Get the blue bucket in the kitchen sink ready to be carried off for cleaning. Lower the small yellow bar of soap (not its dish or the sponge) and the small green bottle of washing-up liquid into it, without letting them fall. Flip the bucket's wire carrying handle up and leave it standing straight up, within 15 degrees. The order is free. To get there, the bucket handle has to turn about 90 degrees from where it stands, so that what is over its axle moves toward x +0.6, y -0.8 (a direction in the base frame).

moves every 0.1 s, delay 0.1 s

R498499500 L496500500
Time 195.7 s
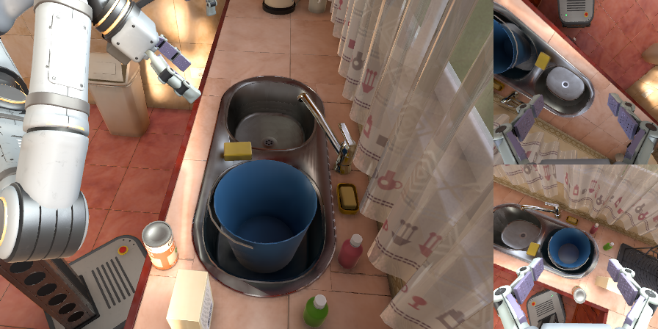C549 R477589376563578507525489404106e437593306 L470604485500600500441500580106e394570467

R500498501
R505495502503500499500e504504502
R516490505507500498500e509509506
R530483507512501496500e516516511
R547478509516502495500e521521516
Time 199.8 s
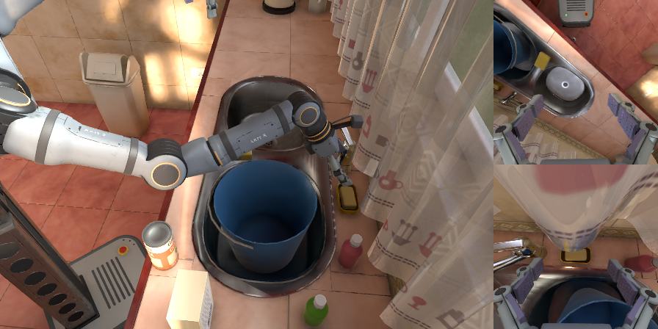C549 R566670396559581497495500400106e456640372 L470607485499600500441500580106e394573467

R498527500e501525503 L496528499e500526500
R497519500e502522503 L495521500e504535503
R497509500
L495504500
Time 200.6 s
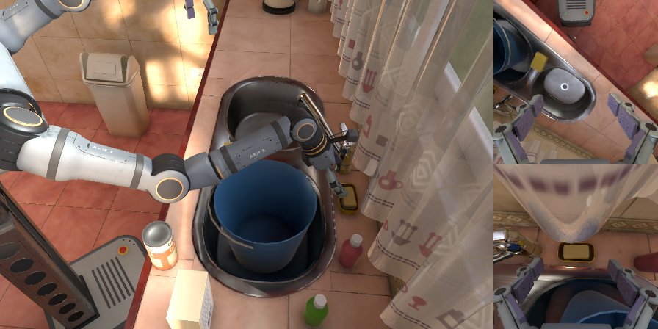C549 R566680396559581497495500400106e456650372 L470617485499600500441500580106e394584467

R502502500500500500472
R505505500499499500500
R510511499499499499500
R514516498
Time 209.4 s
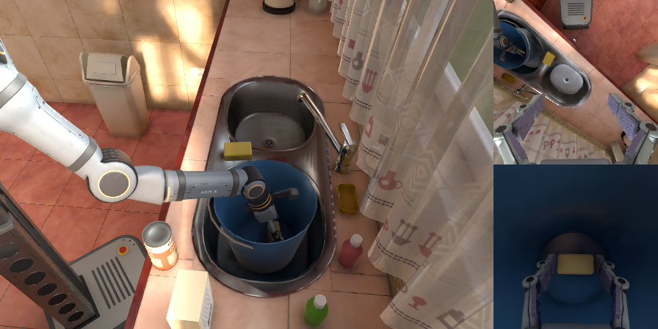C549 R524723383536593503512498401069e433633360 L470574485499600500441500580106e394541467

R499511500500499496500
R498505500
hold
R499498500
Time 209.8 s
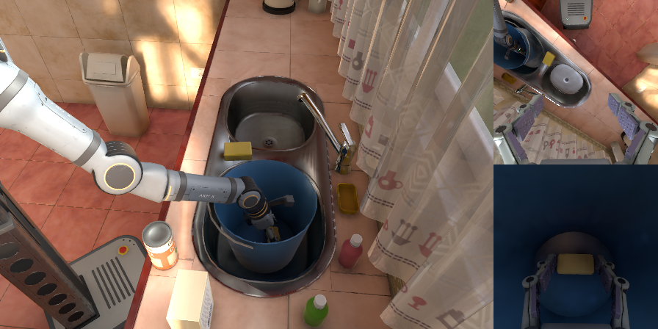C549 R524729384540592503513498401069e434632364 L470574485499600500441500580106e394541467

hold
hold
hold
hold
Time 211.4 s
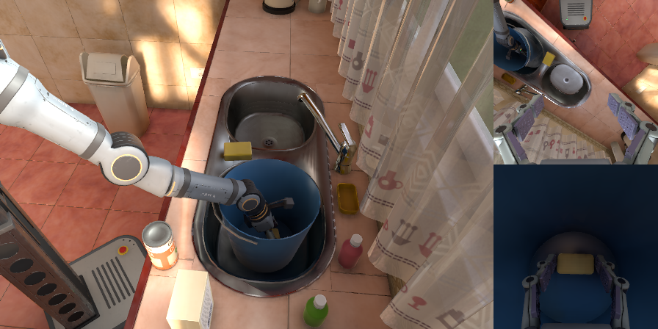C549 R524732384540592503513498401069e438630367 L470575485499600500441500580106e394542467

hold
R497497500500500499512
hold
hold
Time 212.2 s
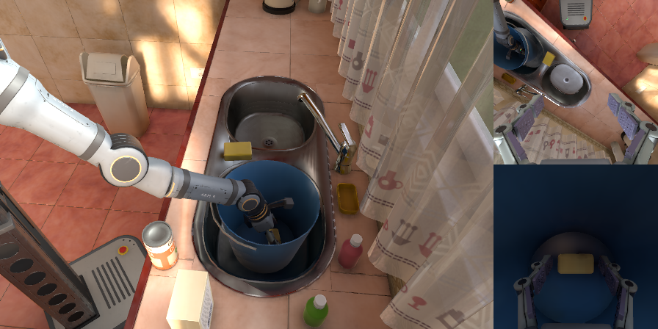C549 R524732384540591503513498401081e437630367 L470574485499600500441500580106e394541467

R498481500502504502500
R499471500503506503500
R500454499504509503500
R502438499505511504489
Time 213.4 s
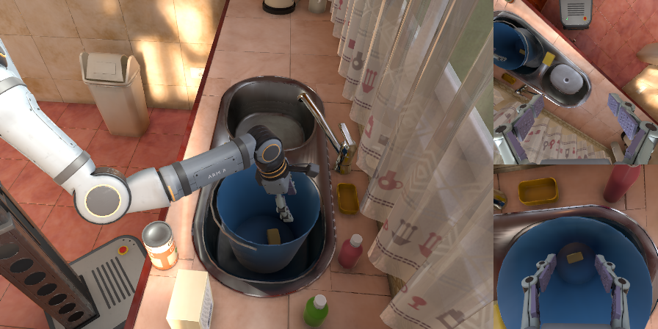C549 R530677374533594500477508403070e438623338 L470574485499600500441500580106e394541467

R513471425498517502500
R511482419497517502500
R507491417497517503500
R504495418497517502500
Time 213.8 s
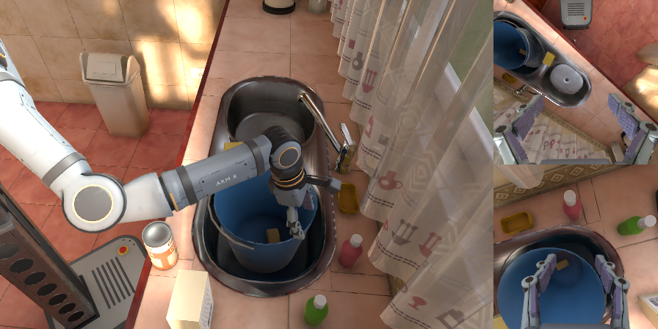C549 R535668353530595493461506408070e441614329 L470574485499600500441500580106e394541467

R500497424497515502500
R497498433497513501500
R496498448498510501500
R495498463498508501500
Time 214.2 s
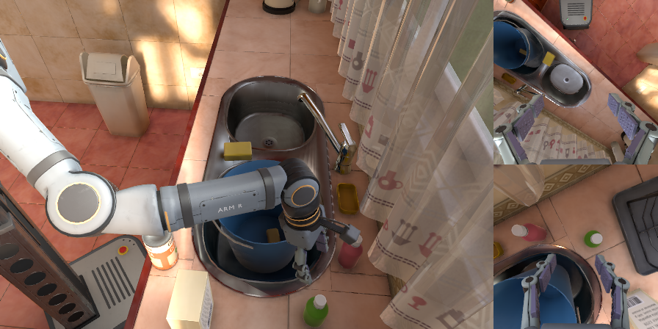C549 R537668327526596485445502416070e441606322 L470574485499600500441500580106e394541467

R496498479
hold
hold
hold
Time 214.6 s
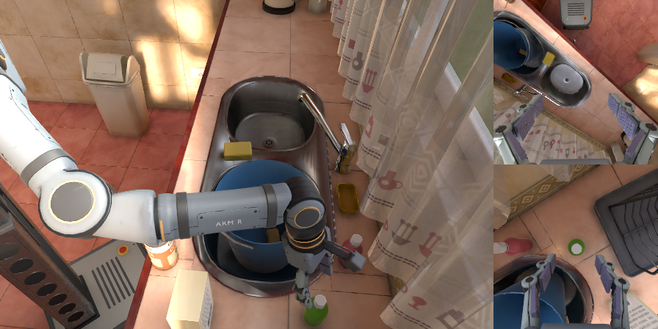C549 R536668318523596482439500420070e441604320 L470574485499600500441500580106e394541467

hold
hold
R498503499500500499500
R499508498
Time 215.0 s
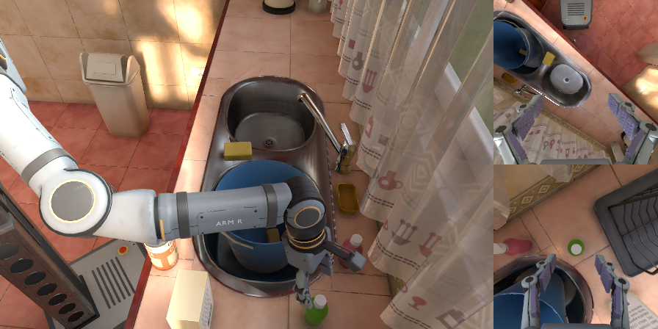C549 R536668318523596482439500420070e441604320 L470574485499600500441500580106e394541467

R501516495
R503522494500501499500
R504531492500501498500
R505536491
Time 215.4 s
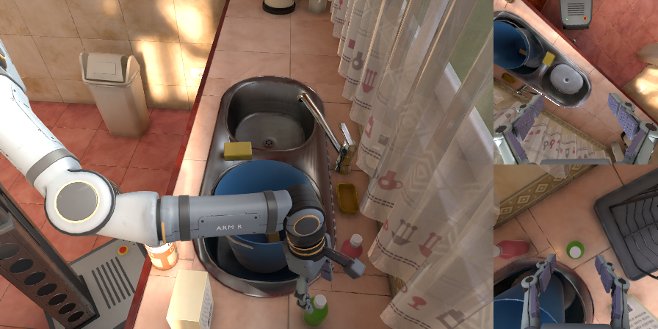C549 R537672316524595482439501421070e442606323 L470574485499600500441500580106e394541467

R504537492
R502535496
R499529501499500500500
R497523504499499500500
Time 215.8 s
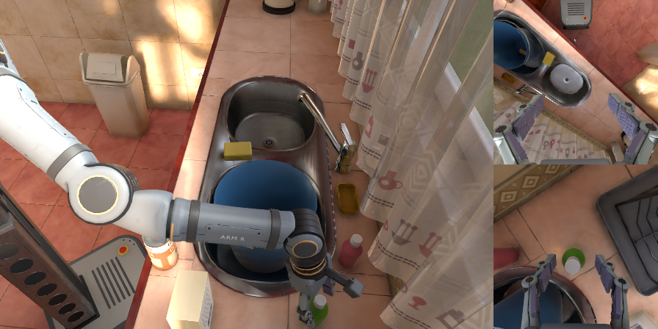C549 R539686313525595482439502421070e447610334 L470574485499600500441500580106e394541467

R496516505
R496510504499499500500
hold
hold
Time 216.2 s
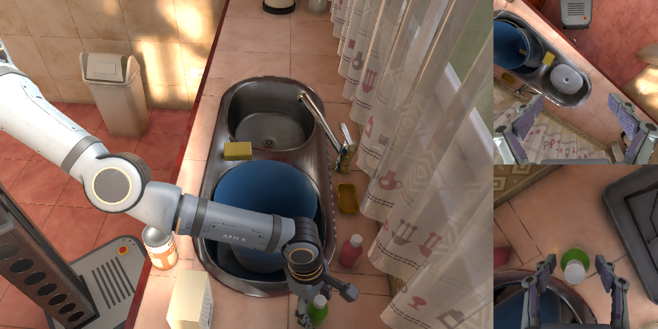C549 R539692315525595482439501420070e448611337 L470574485499600500441500580106e394541467

R497499501500500500500
R497498501500500500472
R497498501
hold
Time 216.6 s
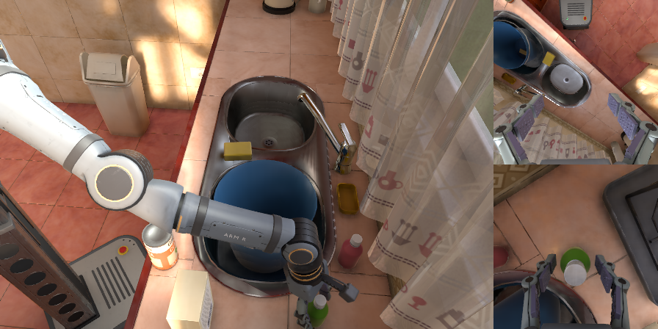C549 R539693315525595482440500420070e449611339 L470574485499600500441500580106e394541467

hold
hold
hold
R497498500500500500493
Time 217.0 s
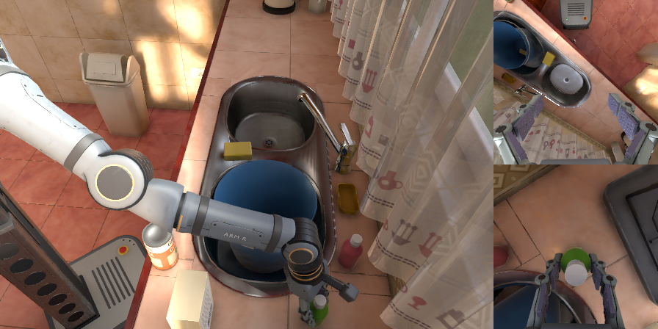C549 R539693315525595482440500420046e449611339 L470574485499600500441500580106e394541467

hold
R497497500
R497492500500500500504
R498486499
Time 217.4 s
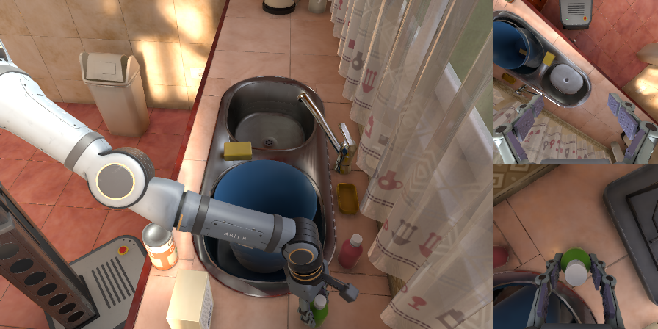C549 R539693315524595482440500420046e449610339 L470574485499600500441500580106e394541467

R498475499
R497467500
R496466501
R495471502
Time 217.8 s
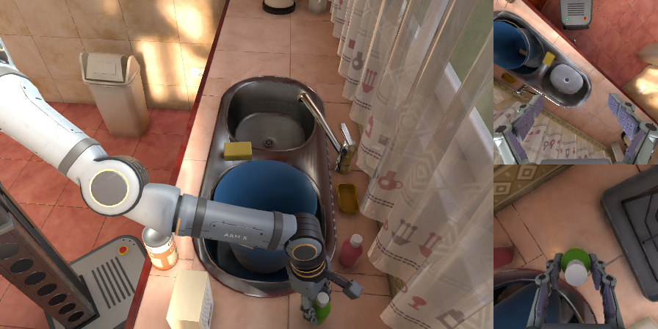C549 R540687314524595481440500420046e447611334 L471574485499600500441499580106e394541467

R495482502
R497490501
R497496501
hold
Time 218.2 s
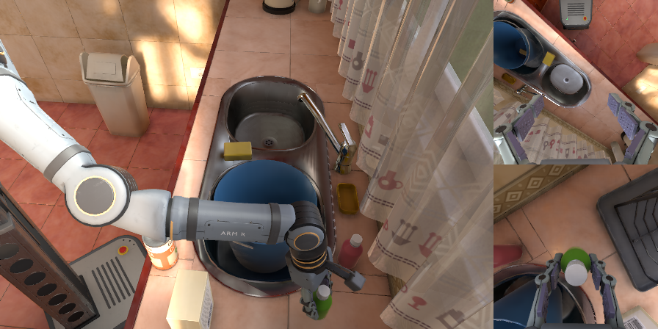C549 R539680315524595482440500420046e445609329 L470574485499600500441500580106e394541467

hold
hold
hold
hold
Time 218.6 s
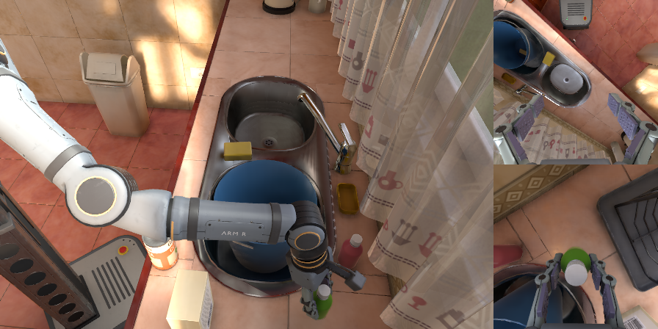C549 R539680315524595482440500420046e445609329 L470574485499600500441500580106e394541467

R497497500
hold
hold
hold
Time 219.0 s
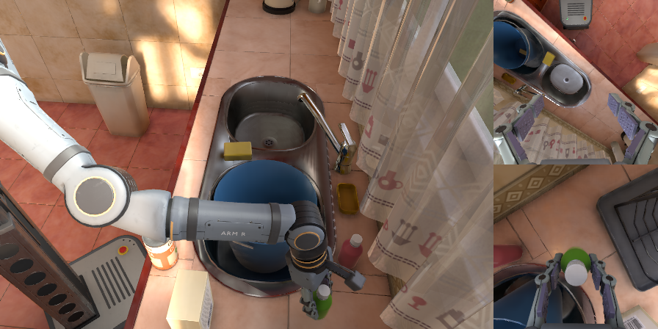C549 R539680315524595482440500420046e444609329 L470574485499600500441500580106e394541467

R498495506
R498491513
R499486524
R499481534500499500500
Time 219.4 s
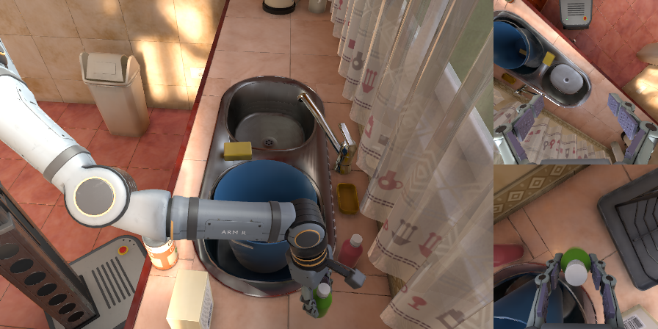C549 R539679316524595482440500420046e444609329 L470574485499600500441500580106e394541467

R499476546
R497471556
R493469563
R488468567
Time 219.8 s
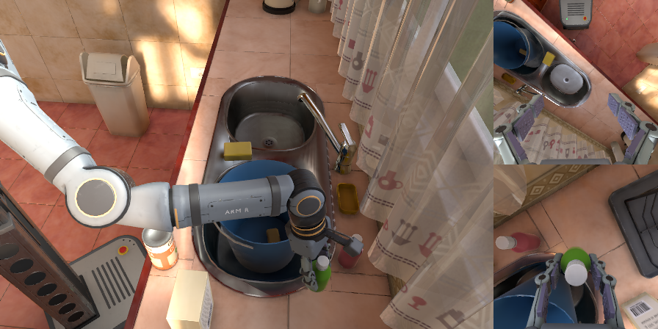C549 R539673330524595482440500420046e444611330 L470574485499600500441499580106e394541467

R482472569
R477478569501501499500
R474491564501502499500
R472505557501503500500
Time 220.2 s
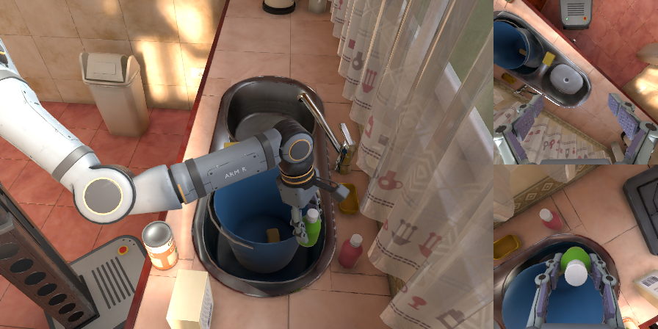C549 R535664352525595482440500420046e443615335 L470574485499600500441499580106e394541467

R470525548501505501500
R469541540501506501500
R469555531501508500500
R470563524500508500500
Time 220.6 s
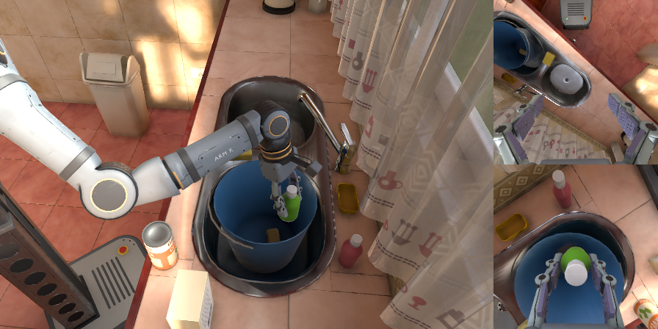C549 R526670369524595481436501423046e439624343 L470574485499600500441500580106e394541467

R470567518500509500500
R470568515500509500500
R471569512500510500500
R472569510500511500500
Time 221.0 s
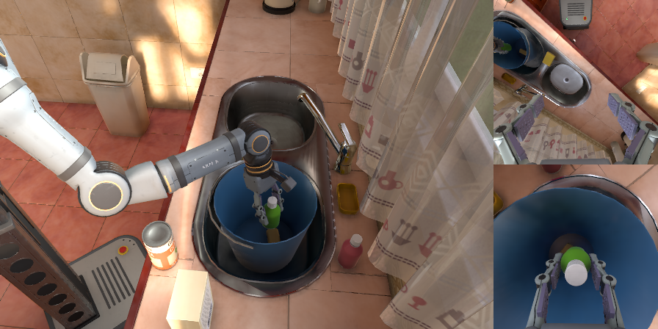C549 R517692376522595479429500430046e431633351 L470574485499600500441500580106e394541467

R475567508500511501500
R479562506500511501500
R485551504501509501500
R491538502501508500500
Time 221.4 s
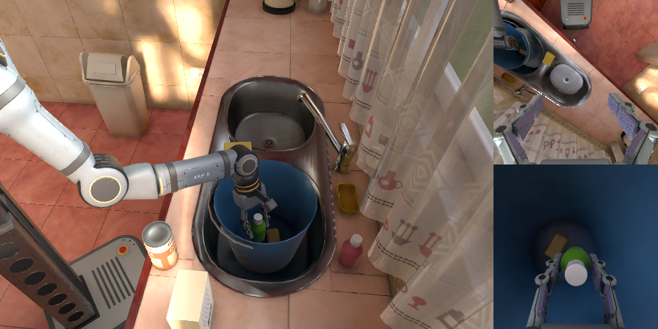C549 R508715379517595476420499439046e427637360 L470574485499600500441500580106e394541467

R495524500
R497514500501504499500
hold
R498501500
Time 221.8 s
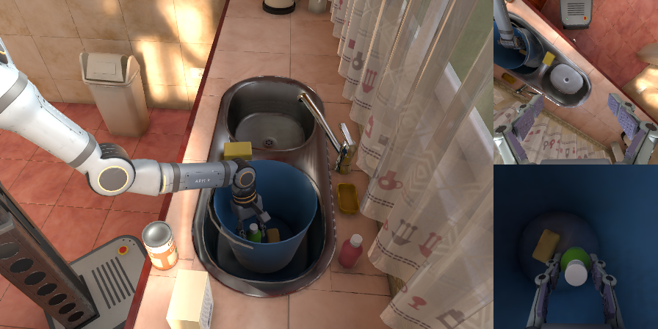C549 R506726380515596476416500445046e429636366 L470574485499600500441500580106e394541467

hold
hold
hold
hold
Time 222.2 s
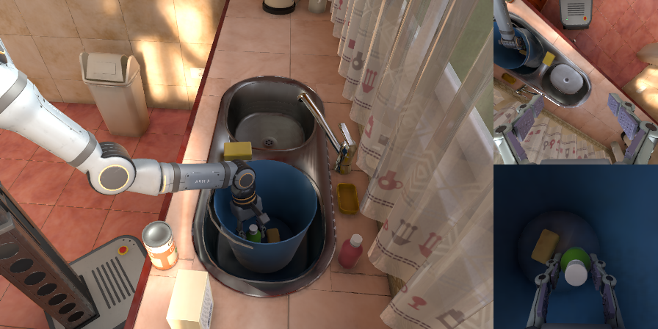C549 R506727380516596476416500446046e430636366 L470574485499600500441500580106e394541467

R499498499
R500498499
hold
hold
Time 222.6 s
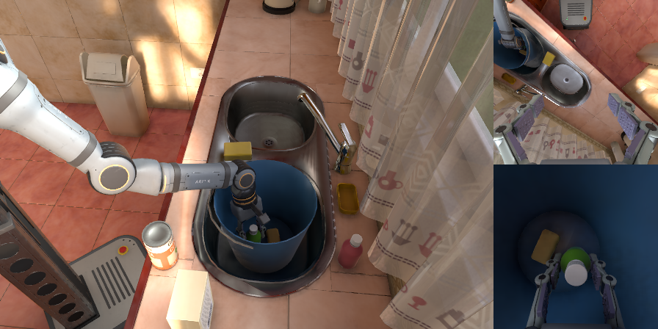C549 R507727379516596476416500446046e430635366 L470574485499600500441500580106e394541467

R499498500
hold
hold
hold
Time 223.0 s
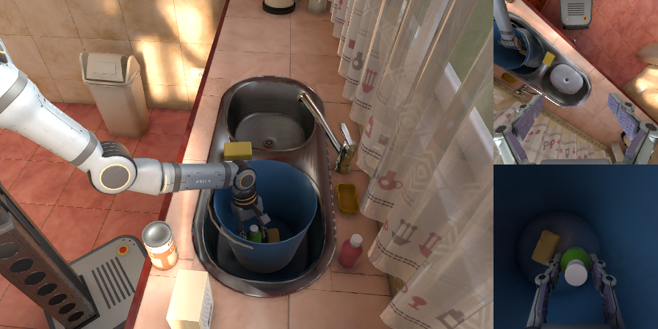C549 R507728379515596476416500446046e430635366 L470574485499600500441500580106e394541467

R498500500
R498503500
R498505501
R499505501
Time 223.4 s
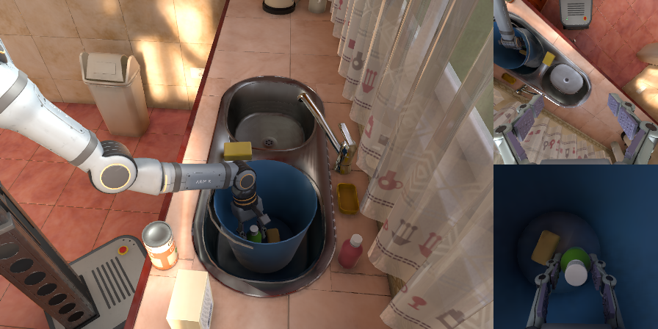C549 R507728379515596476416500446046e430635367 L470574485499600500441500580106e394541467

R499505500
R498505500
R498498500
hold
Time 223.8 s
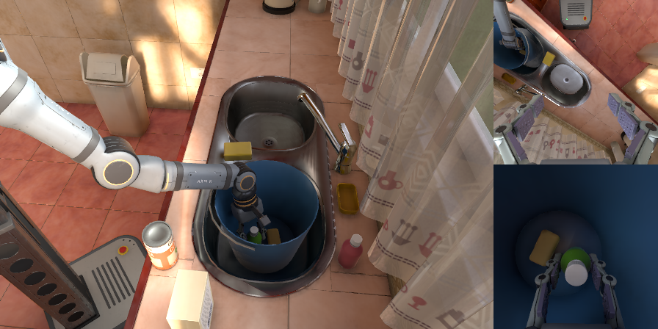C549 R507730379516596476416500446047e432634368 L470574485499600500441500580106e394541467

hold
R499497500
hold
hold
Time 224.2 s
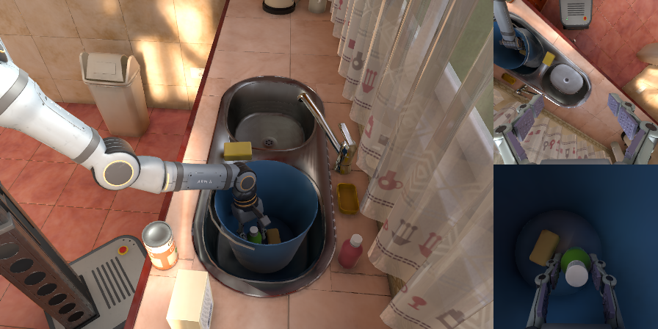C549 R507730379515596476416500446046e431634368 L471575485499600500441499580106e394541467

hold
R498498500500500500516
hold
hold
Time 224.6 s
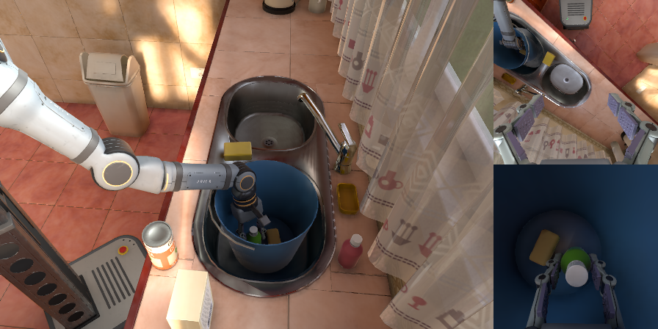C549 R507730379515596476416500446047e431634368 L470574485499600500441500580106e394541467

hold
hold
hold
R498497500
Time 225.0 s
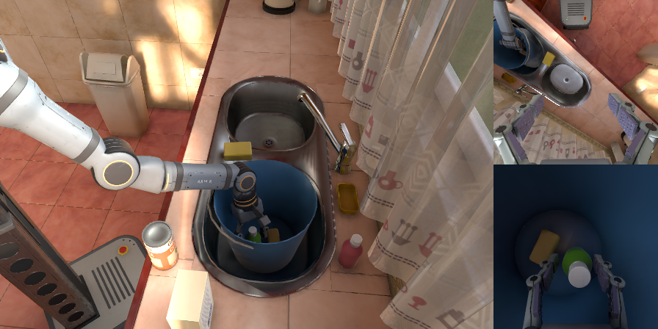C549 R507730379515596476416500446062e431634368 L470574485499600500441500580106e394541467

R499494500500501499500
R500489500501502498500
R500481499502503496500
R500472500503504495500
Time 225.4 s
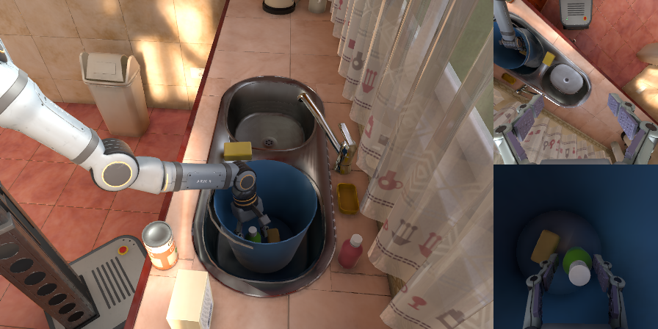C549 R507728380516596476415501447063e431635367 L470574485499600500441500580106e394541467

R500457503504506492500
R499445508506507491480
R498434513508508489500
R496429519509509488500
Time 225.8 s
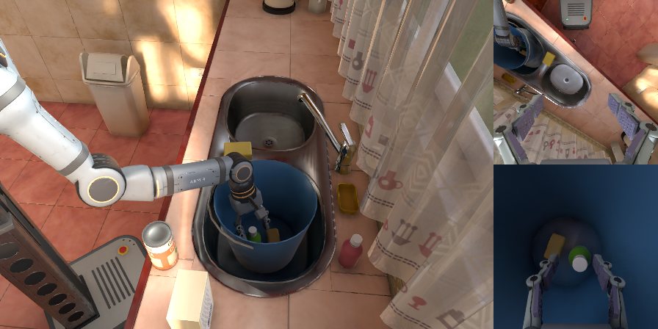C549 R508717380522595479413510452063e424638358 L470574485499600500441500580106e394541467

R491427523509510488500
R486427525509510488500
R481427525508510488500
R475430525509511487500
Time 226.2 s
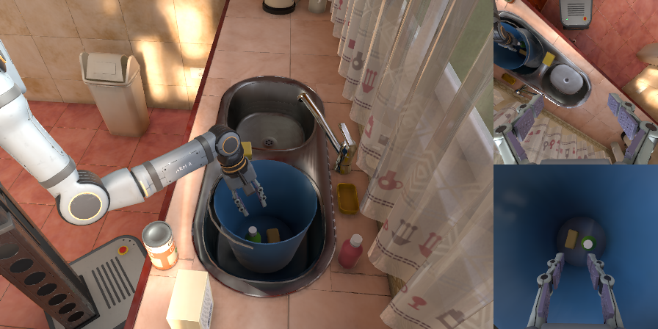C549 R506693387534593486411527463043e419639349 L470574485499600500441500580106e394541467

R467436523510513487500
R459446520511514486500
R453463515512515486500
R449482509513515485500
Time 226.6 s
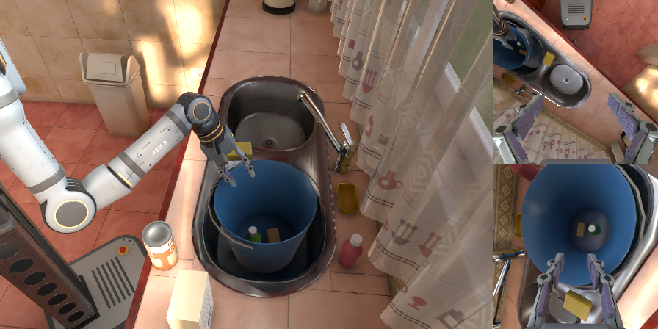C549 R496672395546588491412543479043e411641346 L470574485499600500441499580106e394542467

R448503500514517484500
R451516492514517482500
R460520486511515482500
R471517485508511483500
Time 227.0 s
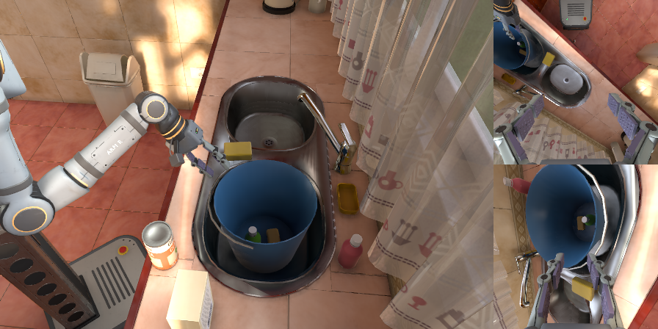C549 R478671395562578495422562506042e378643347 L470574485499600500441500580106e394542467

R481512488504506487500
R489509492502503491500
R494505496
hold
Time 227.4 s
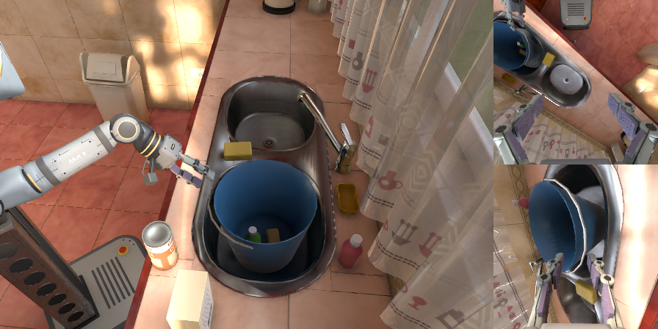C549 R472675392572570494432572515043e365639348 L469574485499600500441500580106e394542467

hold
hold
hold
hold
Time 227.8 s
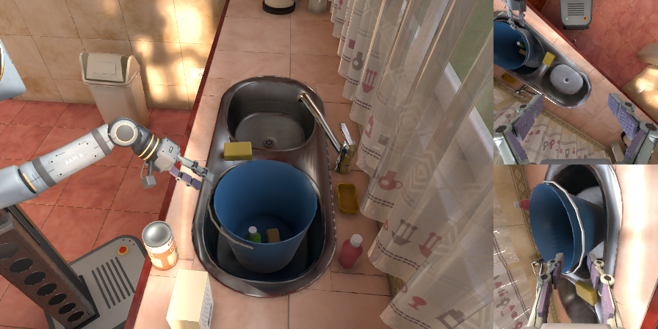C549 R472675391573568493433573515043e364639348 L470574485499600500441500580106e394542467

hold
hold
hold
R501503500500501499500
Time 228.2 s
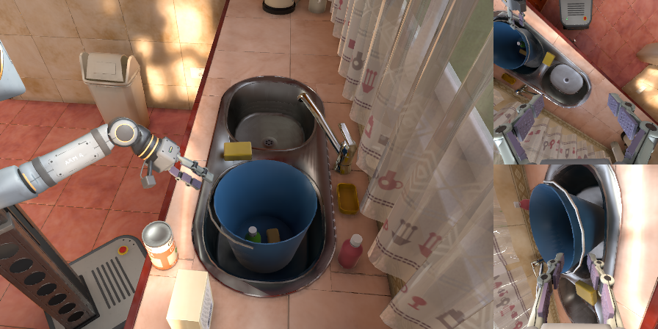C549 R472675391573568493433573515043e364639348 L470574485499600500441500580106e394542467

R504507499
R508513498500502499500
R512517497500502499500
R516519497
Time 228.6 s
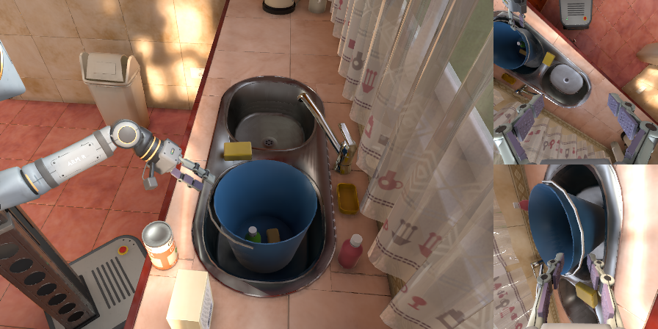C549 R473678391573568493434573516042e365639348 L470574485499600500441500580106e394542467

R518519497
R516515498
R512511498500500500490
R506503499
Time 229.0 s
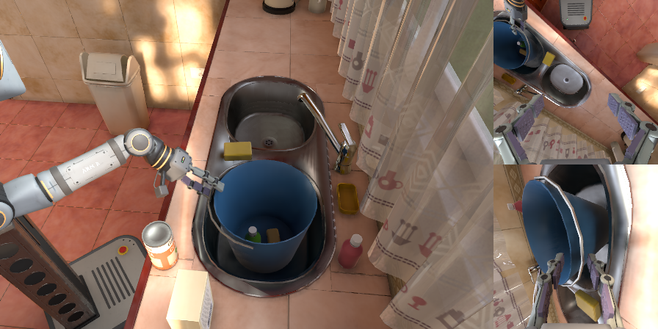C549 R480685390573568492434573517043e374641345 L470574485499600500441500580106e394542467

R502497499500500500488
R500491500500501501500
R501486500500501502488
R500481500499502504500
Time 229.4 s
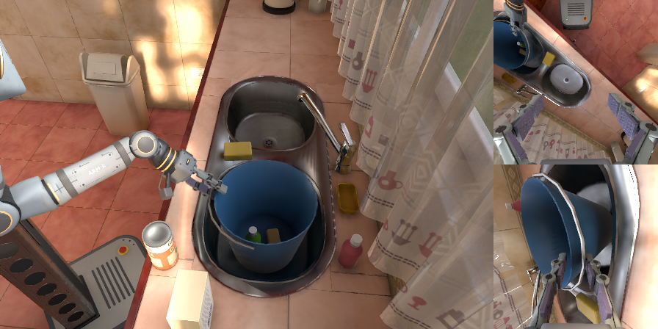C549 R481684390573568491434573517029e376641344 L470574485499600500441500580106e394542467

R500477499499502506491
R498473499499502507500
R497471500499501507479
R497473500499501505500
